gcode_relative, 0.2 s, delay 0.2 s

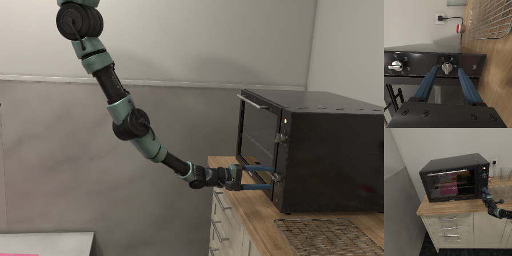R 653 80 1037, 100 0 -1, -1 6 -100, 53. Camera 205 -1063 1465, 15 96 -22, 99 -14 5

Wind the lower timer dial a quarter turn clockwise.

G91 G1 X-29.2 Y0.3 Z0.8 A0.0 B0.0 C0.0 S79.6
